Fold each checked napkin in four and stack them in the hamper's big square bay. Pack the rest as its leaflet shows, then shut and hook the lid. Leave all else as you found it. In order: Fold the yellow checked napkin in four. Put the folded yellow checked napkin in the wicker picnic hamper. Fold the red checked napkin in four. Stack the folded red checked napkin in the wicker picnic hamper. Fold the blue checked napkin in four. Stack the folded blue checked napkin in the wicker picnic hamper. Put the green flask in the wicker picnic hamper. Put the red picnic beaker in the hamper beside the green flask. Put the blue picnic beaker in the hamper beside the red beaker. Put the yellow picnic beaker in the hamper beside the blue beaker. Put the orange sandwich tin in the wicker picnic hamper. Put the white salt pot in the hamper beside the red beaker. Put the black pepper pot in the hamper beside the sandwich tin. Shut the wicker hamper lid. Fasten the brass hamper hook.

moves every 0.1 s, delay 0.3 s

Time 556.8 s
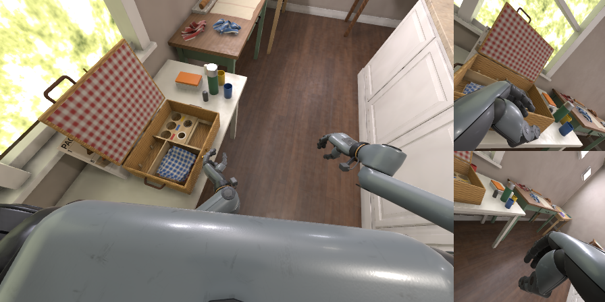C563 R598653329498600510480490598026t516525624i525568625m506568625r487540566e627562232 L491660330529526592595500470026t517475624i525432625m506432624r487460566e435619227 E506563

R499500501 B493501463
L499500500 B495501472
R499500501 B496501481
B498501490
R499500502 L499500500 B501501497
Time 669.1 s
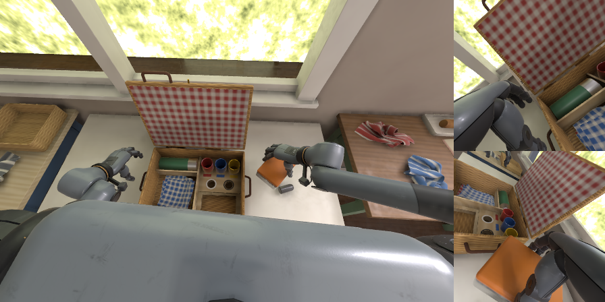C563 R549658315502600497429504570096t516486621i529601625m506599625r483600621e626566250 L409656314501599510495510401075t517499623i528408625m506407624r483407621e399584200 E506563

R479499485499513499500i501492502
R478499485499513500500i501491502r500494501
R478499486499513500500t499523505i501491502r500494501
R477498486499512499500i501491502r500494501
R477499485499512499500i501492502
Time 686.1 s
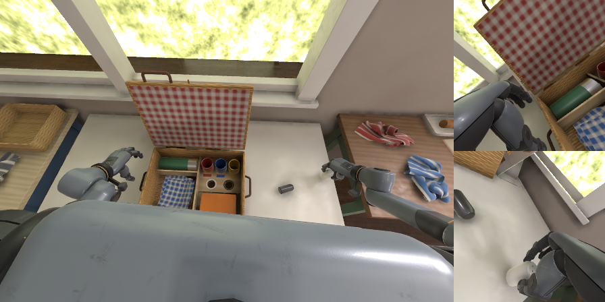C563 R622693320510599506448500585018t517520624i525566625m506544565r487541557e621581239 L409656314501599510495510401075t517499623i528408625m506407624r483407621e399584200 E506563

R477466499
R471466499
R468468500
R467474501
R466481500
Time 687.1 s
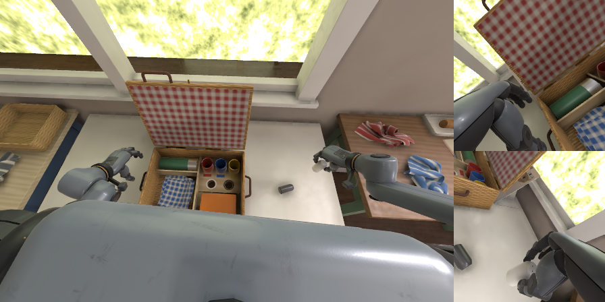C563 R597664320510599506448500585019t517520624i525566625m506545563r487542557e628556237 L409657314501599510495510401075t517499623i528408625m506407624r483407621e399584200 E506563

R457496495
R455497494
R455497494
R455498494
R454497494
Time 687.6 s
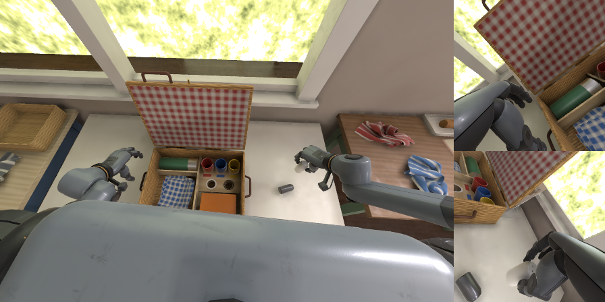C563 R575662318510599506448500585019t517520624i525566625m506545563r487542557e628558242 L409657314501599510495510401075t517499623i528408625m506407624r483407621e399585200 E506563

R454498493
R454499494e489526518
R455499495
R455499496
R454500496
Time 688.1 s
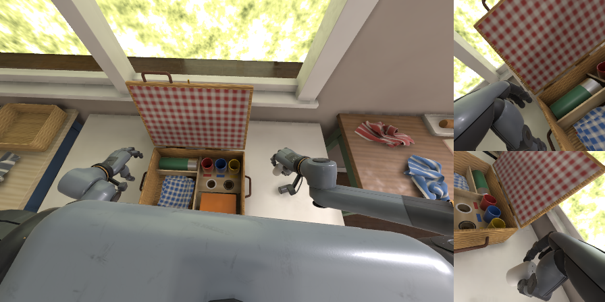C563 R550661314510599506448500585019t517520624i525566625m506545563r487542557e625570248 L409657314501599510495510401075t517499623i528408625m506407624r483407621e399585200 E506563

R454502496
R452503497500499500500e471532521
R450504497e467531522
R450506497e463530520
R452507497500500500500
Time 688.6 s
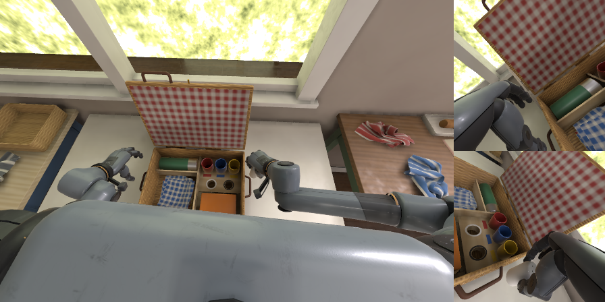C563 R528660312510599506448500585019t517520624i525566625m506545563r487542557e615587258 L409656314501599510495510401075t517499623i528408625m506407624r483407621e399584200 E506563

R455508497
R458509497
R465510498e467515509
R471511499e472511507
R476516500e476510503
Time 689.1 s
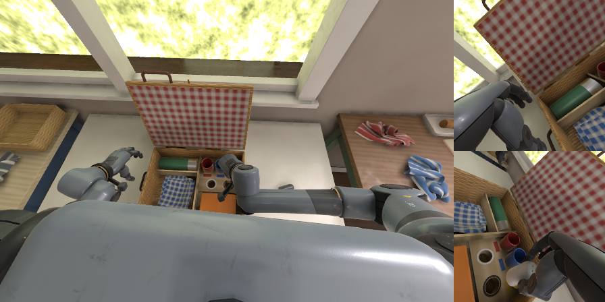C563 R499664310510599506448500585019t517520624i525566625m506545563r487542557e595602268 L409656314501599510495510401075t517499623i528408625m506407624r483407621e400584200 E506563

R480522500e478509500
R486525500e482507499
R491525500
R496522499t504512498r500501499
R499517500
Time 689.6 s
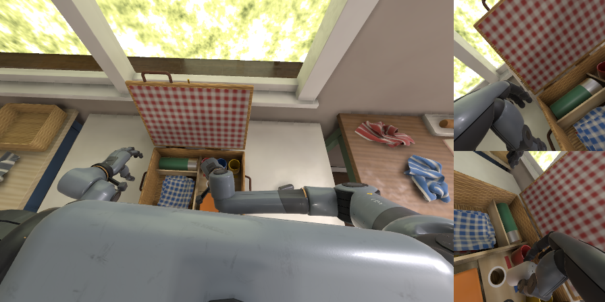C563 R483673310510599506448500585019t517520624i525566625m506545563r487542557e579609271 L409656314501599510495510401075t517499623i528408625m506407624r483407621e399584200 E506563

R500514500
R500511500
R501506500
hold
hold
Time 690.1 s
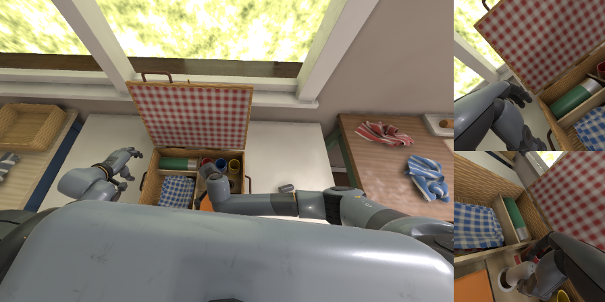C563 R480684310510599506448500585019t518520624i525566625m506545563r486543556e574612269 L409656314501599510495510401075t517499623i528408625m506407624r483407621e399584200 E506563

R500500500
hold
R500501499t501512498
R501502499
R501503499
R501503499
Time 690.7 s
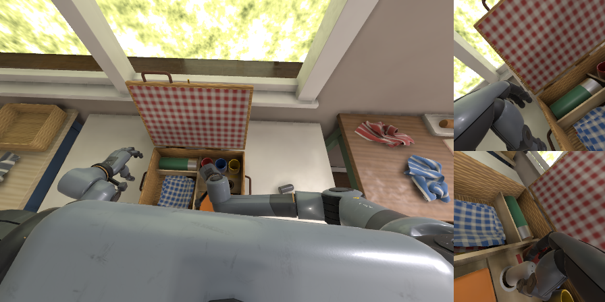C563 R480686310510599506448500585019t518520624i525566625m506545563r486543556e574612268 L409656314501599510495510401075t517499623i528408625m506407624r483407621e399584200 E506563

R500504500
R500505500
R500505500
R500506500
R500506500
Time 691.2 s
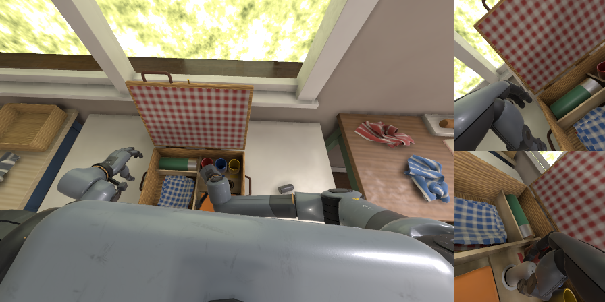C563 R481688310510599506448500585019t517520624i525566625m506545563r486543556e573613268 L409656314501599510495510401075t517499623i528408625m506407624r483407621e399584200 E506563

R500506500
R500506500e497500502
R500507499e497500502
R500507500
R500507500
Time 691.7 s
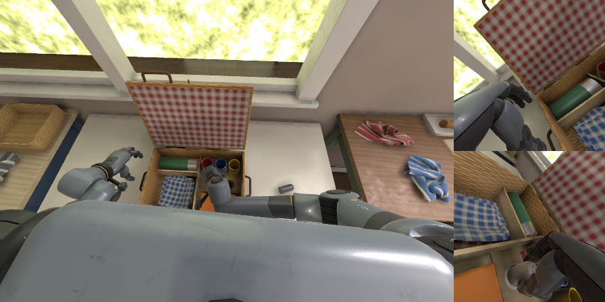C563 R481691310510599506448500585019t517520624i525566625m506545563r486543556e572613267 L409656314501599510495510401075t517499623i528408625m506407624r483407621e399584200 E506563

hold
R501501500
hold
hold
Rt501509499i499491498
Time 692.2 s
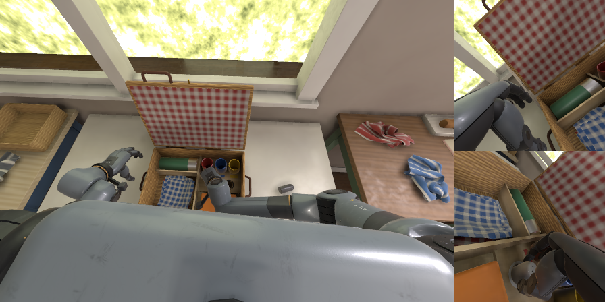C563 R481694309510599506448500585019t517520624i525566625m506545563r486543556e571613267 L409656314501599510495510401075t517499623i528408625m506407624r483407621e399584200 E506563

Rt501503499i500497499
R500500500t500499500i500501500
Rt500499500i500501500
Rt500498500i500502500
Rt500498500i500502500
Rt500496500i500504500
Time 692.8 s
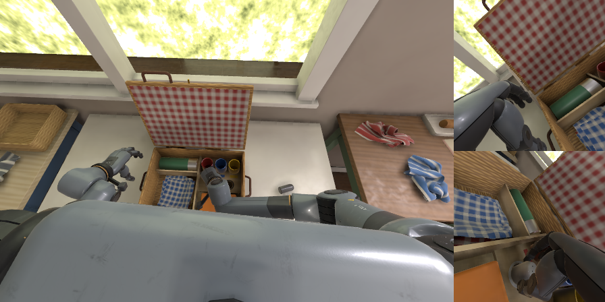C563 R481694310510599506448500585021t517519624i525567625m506545563r486543556e571613267 L409656314501599510495510401075t517499623i528408625m506407624r483407621e399584200 E506563

hold
Rt500500499i500504500m500499505r500498504
Rt500503500m500498507r500497506
R500499500t500502500i500503500m500499508r500498507
R500494500m500500506r500499506
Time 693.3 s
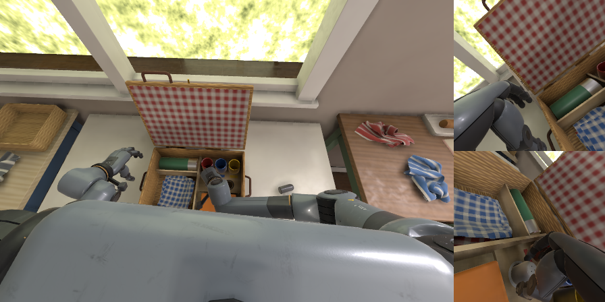C563 R481694310510599506448500585027t517515624i526572625m506545563r486543556e571613267 L409656314501599510495510401075t517499623i528408625m506407624r483407621e399584200 E506563

R500488500m500501504r500500504
R501481500m500500503r500500503
R500476500t500498500i500502500m500500502
R501475500e508495506
R503474500e509494507
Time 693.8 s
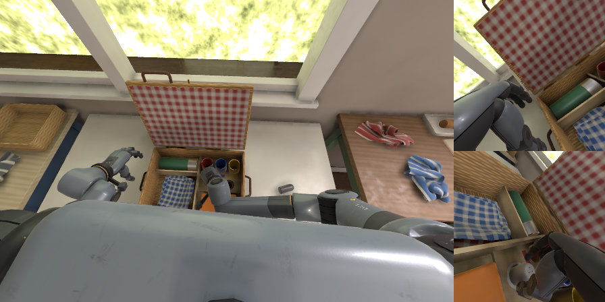C563 R481692310510599506447500585026t517517624i526575625m506544573r487540565e572613267 L409656314501599510495510401075t517499623i528408625m506407624r483407621e399584200 E506563

R505472500
R507473500
R504483500
R501494500
hold
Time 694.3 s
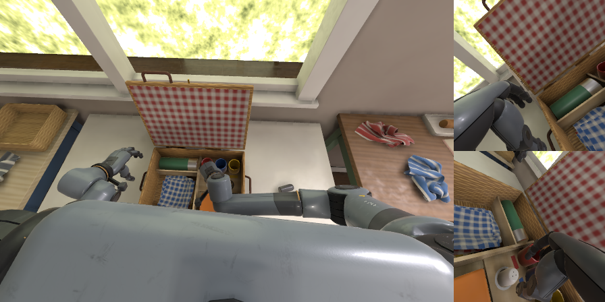C563 R482677310510599506448500585029t517515624i526577625m506544575r487540566e577610270 L409656314501599510495510401075t517499623i528408625m506407624r483407621e400584200 E506563

hold
hold
hold
R515494499498501503500t500496500i501505500
R531488500497502506500t500494500e535487493
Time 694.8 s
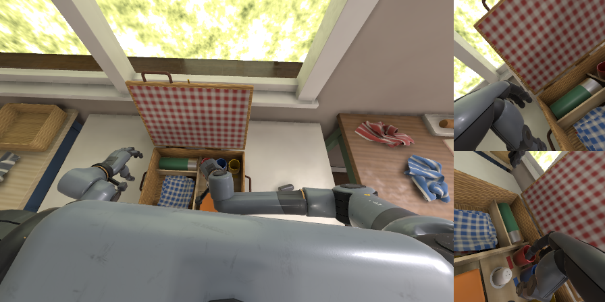C563 R483673310510599506448500585029t517515624i526577625m506544575r487540566e579610270 L409656314501599510495510401075t517499623i528408625m506407624r483407621e400584200 E506563

R538487500497502507500t500495500
R537488500496502507500
R536491500496502507500
R536493499497502507500
R536495499497502507500e533475484
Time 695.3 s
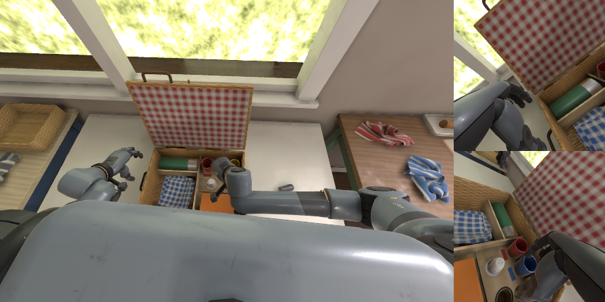C563 R495668309502600502450499586036t517510624i527582625m506544575r487540566e591605267 L409657314501599510495510401075t517499623i528408625m506407624r483407621e399584200 E506563

R536497500496502507500t500498500i500503500
R538499500495503508500t500497500
R539502499495503510500
R539504499495503511500
R539505498494503511500
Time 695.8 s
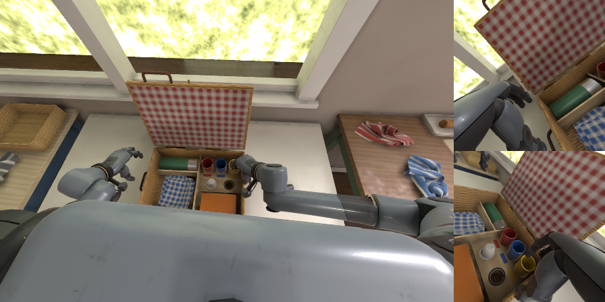C563 R515665309488599495453499588038t517509624i527583625m506544575r487540566e610593258 L409657314501599510495510401075t517499623i528408625m506407624r483407621e400584200 E506563

R539506498494503511500
R539508498494503511500
R538509498494503512500
R537510499495503512500
R537510499495503511500
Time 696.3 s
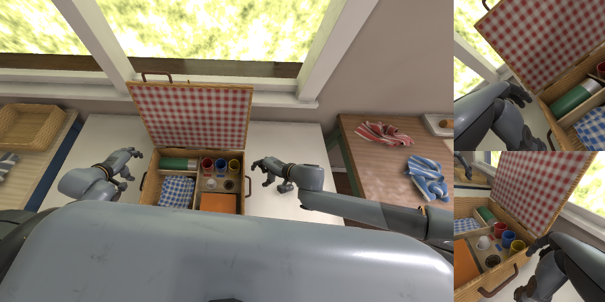C563 R536668308468594486458499591041t517507624i527585625m506544575r487540566e622579247 L409657314501599510495510401075t517499623i528408625m506407624r483407621e399585200 E506563

R536511499495503511500
R536513500495503510500
R537516500495503509500e499503505
R537519501495503509500
R535523500495503510500
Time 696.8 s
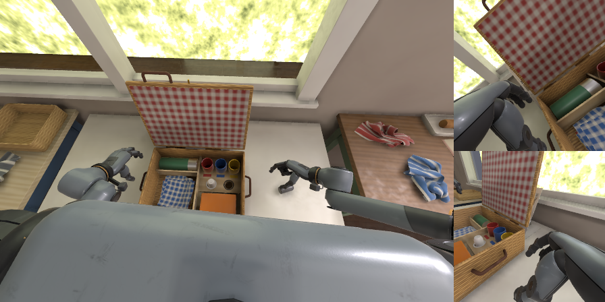C563 R555673307447582479464500593041t517507624i527585625m506544575r487540566e625572244 L409657314501599510495510401075t517499623i528408625m506407624r483407621e399584200 E506563

R530525501496503509500
R523527500496502508500
R514530500497501505500
R507530501
R503519500
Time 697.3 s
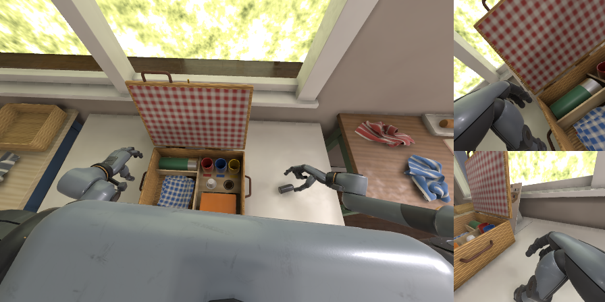C563 R573685307433570476469503595041t517507624i527585625m506544575r487540566e622578248 L409656314501599510495510401075t517499623i528408625m506407624r483407621e399584200 E506563

hold
R501501500
hold
hold
hold
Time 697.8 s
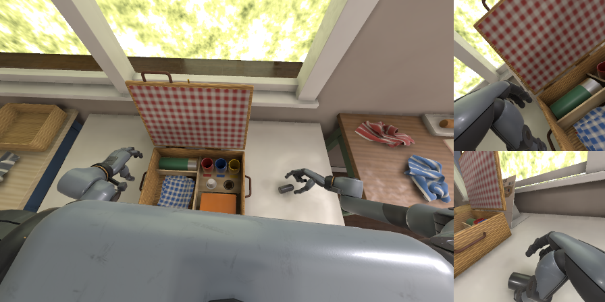C563 R576695306430567475469504595041t517507624i527585625m506544575r487540566e615588252 L409656314501599510495510401075t517499623i528408625m506407624r483407621e399584200 E506563

hold
R499506499t500501500i500501500
R499513499t500505500i500497500m500500499r500500499
R500515499t500502500i500499500m500501500r500500501
R500513500t500501500m500501500r500500501
R500511500t500505500i500495500m500500499r500500499
R500509500t500503500i500496500m500499500r500500499
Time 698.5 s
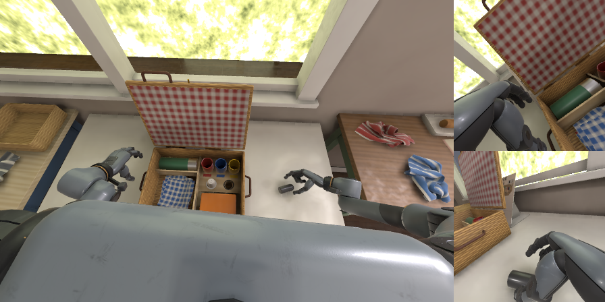C563 R576698306430567475469504595039t517509624i527585625m506544575r487540566e613591253 L409656314501599510495510401075t517499623i528408625m506407624r483407621e399584200 E506563

R500508500t500503500r500501500
R499508500t500503500i500496499r500500501
R500507500t499500500i500499500
R500505500t500501500i500497500
R501503500t500499500i500501500
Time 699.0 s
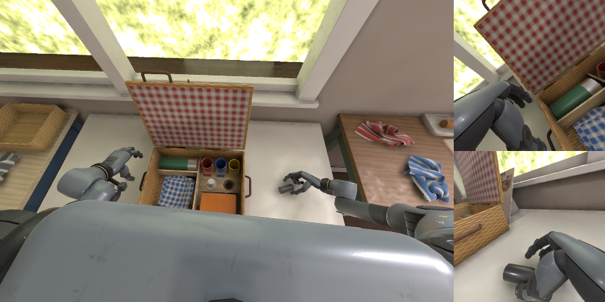C563 R576703306430567475469504595032t517513624i527580625m506544575r487540566e608597255 L409656314501599510495510401075t517499623i528408625m506407624r483407621e399584200 E506563

R500501500i500501500
hold
hold
hold
Rt500503500i500497500
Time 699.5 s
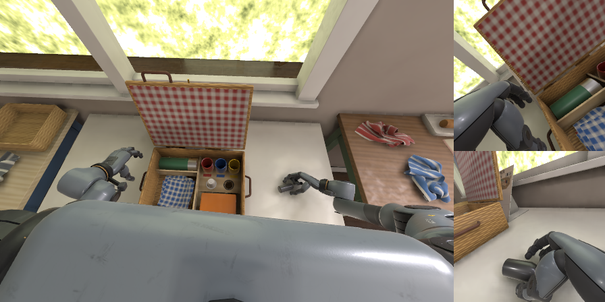C563 R576706306430567474469504595030t517514624i526578625m506543575r487540567e605599255 L409656314501599510495510401075t517499623i528408625m506407624r483407621e399584200 E506563

Rt500505500i500495500
Rt500505500i500495500
Rt500505500i499494500
Rt500504500i499494500
Rt500504500i500494500
Rt500504500i499494500
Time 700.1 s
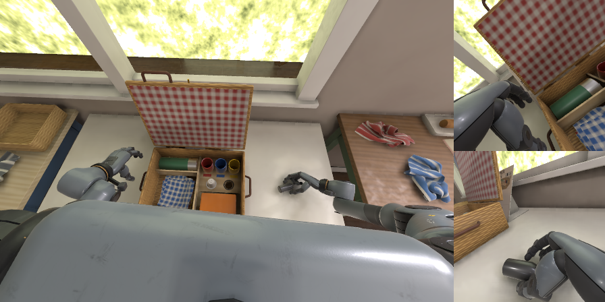C563 R576706306430567475469504595024t517518624i526574625m506543575r487540567e606599255 L409656314501599510495510401075t517499623i528408625m506407624r483407621e399584200 E506563

Rt500503499i500496499
Rt501508498i500492497m500500498r500500498
Rt501513497i499488496m500500497r500500497
Ri499487497m500500497r500500497
Rt502513498m500500497r500500497
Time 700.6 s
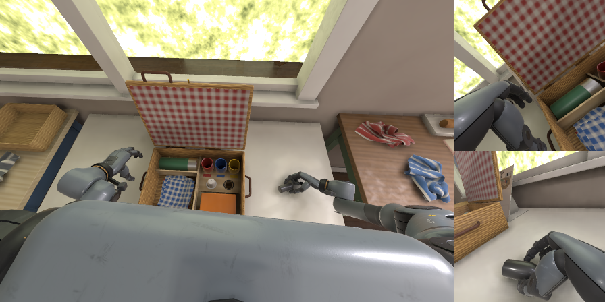C563 R576706306430567475469504595019t517520624i525569625m506543575r487540567e606599255 L409656314501599510495510401075t517499623i528408625m506407624r483407621e399584200 E506563

Rm500500497r500500497
Rm500500497r500500497
Rm500500497r500500497
hold
Ri499487496m500500497r500501497
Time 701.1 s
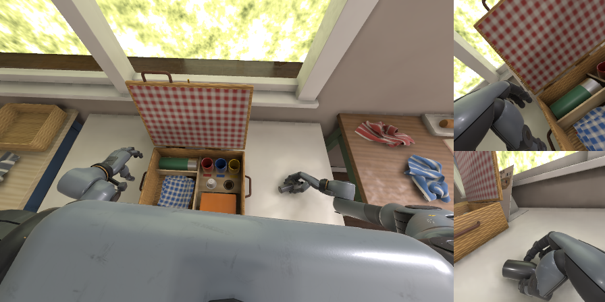C563 R576706306430567475469504595018t516522623i525568625m506544570r487540562e606599255 L409656314501599510495510401075t517499623i528408625m506407624r483407621e399584200 E506563

hold
R499501499
Rt503513498m500501498r500501499
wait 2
R500497499
R500493499
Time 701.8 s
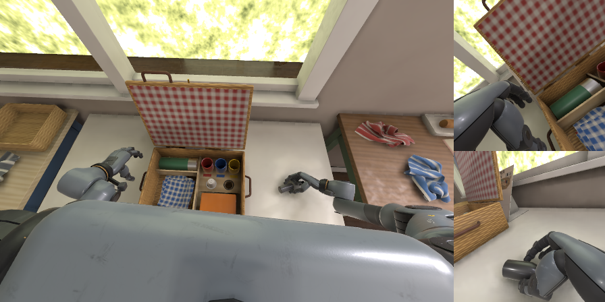C563 R576706306430567475469504595018t516521623i525567625m506544565r487542557e606599255 L409656314501599510495510401075t517499623i528408625m506407624r483407621e399584200 E506563

R500490500
R500489500
R500487500
R500487500
R500492500
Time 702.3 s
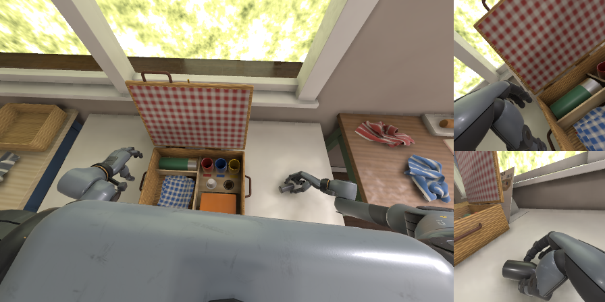C563 R576703306431567475469504595018t516521624i525567625m506545564r487542557e609596254 L409656314501599510495510401075t517499623i528408625m506407624r483407621e399584200 E506563

hold
hold
Rt504513497r500501499
R499498500
R494487500501501496500
R489475500502501492500
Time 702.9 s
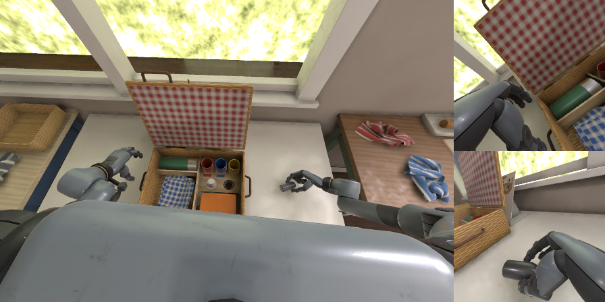C563 R576699306431567475469504595018t516521624i525567625m506545564r487542557e613592253 L409656314501599510495510401075t517499623i528408625m506407624r483407621e399584200 E506563

R486469499502501490500
R485469500502501490500
R484472500502501491500
R484475501502501491500
R484478500502501490500
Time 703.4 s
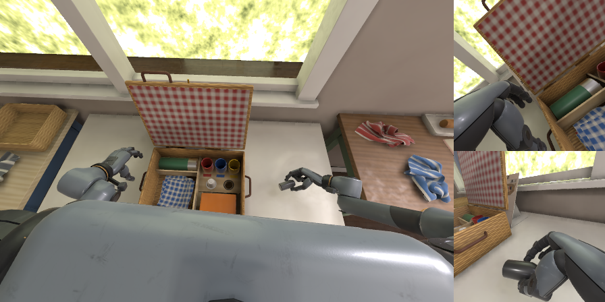C563 R572690306438575477471505596019t517521623i525567625m506545564r486543556e620581247 L409656314501599510495510401075t517499623i528408625m506407624r483407621e399584200 E506563

R483479500503501489500
R483479500503500488500
R483479500502501488500
R483481500503501489500
R483483500503501489500
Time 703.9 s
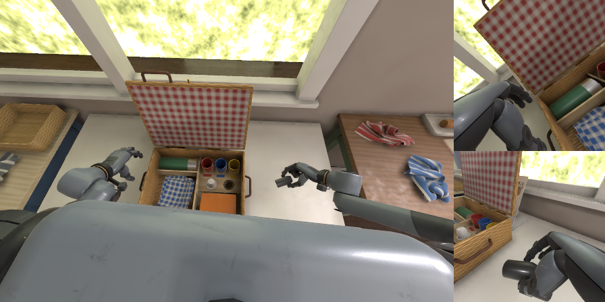C563 R564677307453587482474506596019t517521623i525567625m506545564r486543556e625571239 L409656314501599510495510401075t517499623i528408625m506407624r483407621e399584200 E506563

R482484501502501488500
R481486501502501488500
R481489501503501488500
R480491500503501488500
R479492500503501488500
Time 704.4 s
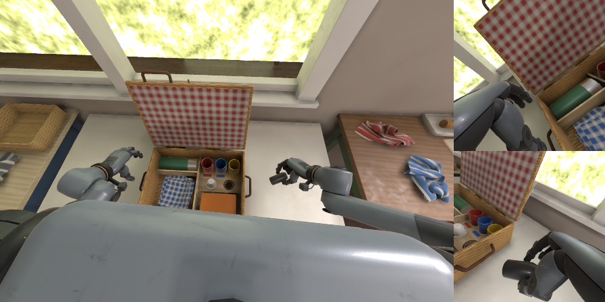C563 R555667307474596487477507597019t517521623i525567625m506545564r486543556e626570236 L409656314501599510495510401075t517499623i528408625m506407624r483407621e399584200 E506563

R479494501502501488500
R478495501502501488500
R477496501503501488500
R476496501503502488500
R475497501502501488500
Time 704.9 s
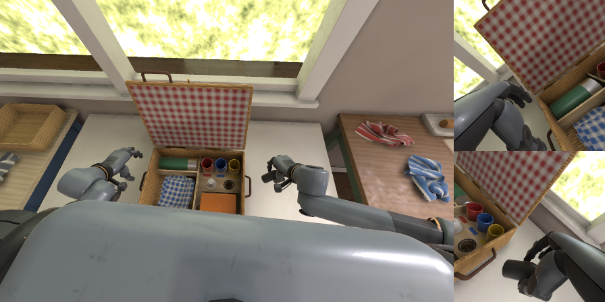C563 R545662308496600493481506598019t517521623i525567625m506545564r486543556e622580240 L409656314501599510495510401075t517499623i528408625m506407624r483407621e399584200 E506563

R474497501502501488500
R474498500503501488500
R474498500503501488500
R473500500503501488500e463524521
R469504500503501487500e458522522
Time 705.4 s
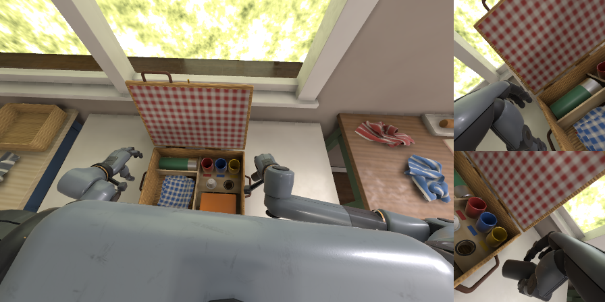C563 R533660309519598498485505599019t517521623i525567625m506545564r486543556e609597249 L409656314501599510495510401075t517499623i528408625m506407624r483407621e399584200 E506563

R466509499503502487500e453521520
R464514498503502487500
R464519498503501487500
R469521498503501487500
R475522499503501488500
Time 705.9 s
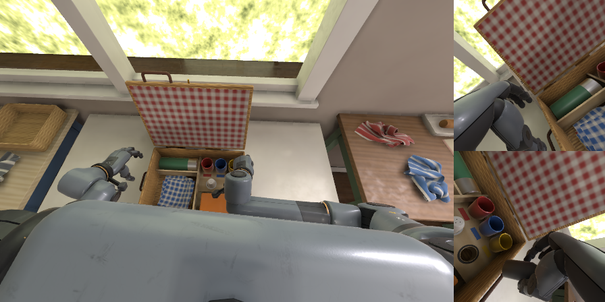C563 R517661309541591503488502599019t517521623i525567625m506545564r486543556e587611259 L409656314501599510495510401075t517499623i528408625m506407624r483407621e399584200 E506563

R483522500502501491500
R489522500501501494500
R493522500501500496500
R495523499501500496500e483500501
R498524499
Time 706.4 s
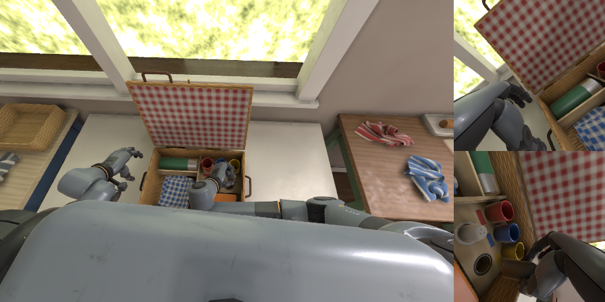C563 R503672308562579506491500600019t517521623i525567625m506545564r486543556e562616264 L409657314501599510495510401075t517499623i528408625m506407624r483407621e400584200 E506563

R500523500
R500514500
R500504500
hold
hold
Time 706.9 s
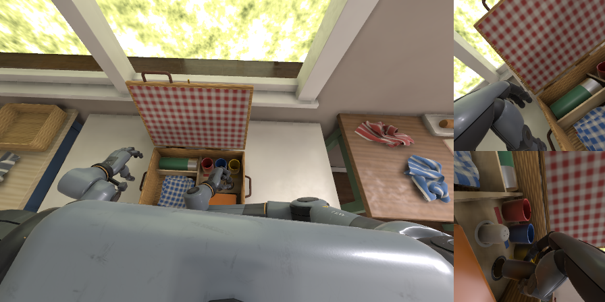C563 R501685308567574506492499600019t517521623i525567625m506545564r486543556e553617263 L409656314501599510495510401075t517499623i528408625m506407624r483407621e400584200 E506563

R501502500
R501504499
R501504499
R500504499
R500505500
